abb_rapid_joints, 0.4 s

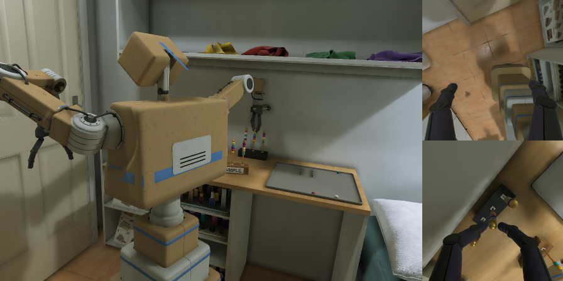R joints -5 120 -91 42 41 74 -17, 94 -801 173, 0 0 -100, -83 56 0, 19, tips 0 -18 146, 0 17 147. L joints 122 26 -106 98 -84 25 -110, 409 217 137, 0 0 -100, 0 -100 0, 126, tips 0 75 146, 0 -74 147. Torso joints 388. Base. Camera -703 688 521, 58 -77 -25, -79 -61 5
T_ROB_R: MoveAbsJ [-5.4,120.3,-91.1,42.1,41.1,74.4,-16.5], vmax, fine, tool0;
T_ROB_R: g_MoveTo 18.6;
T_ROB_R: Set_thumb [0.0,-18.1,146.2];
T_ROB_R: Set_index [0.0,17.1,147.1];
T_ROB_L: MoveAbsJ [121.7,25.6,-105.7,97.5,-83.8,24.7,-110.3], vmax, fine, tool0;
T_ROB_L: g_MoveTo 126.1;
T_ROB_L: Set_thumb [0.0,74.6,146.0];
T_ROB_L: Set_index [0.0,-74.0,146.6];
Set_torso [388.3];
Set_base [0.0,0.0,0.0];

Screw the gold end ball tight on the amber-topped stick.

T_ROB_R: MoveAbsJ [-5.6,120.4,-90.6,42.6,39.4,74.4,-14.3], vmax, fine, tool0;
T_ROB_R: g_MoveTo 0.0;
T_ROB_R: Set_thumb [0.0,-8.5,143.8];
T_ROB_R: Set_index [0.0,3.7,142.8];
